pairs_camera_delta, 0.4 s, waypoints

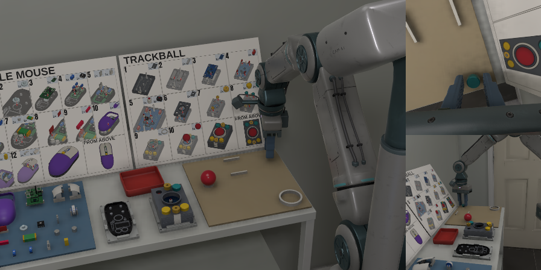R 177 39 1808, 2 84 54, -1 -54 84, 30. Camera 1857, -2 -84 -54

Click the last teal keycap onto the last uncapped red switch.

position x=-1 y=-6 z=-5 grip=-30
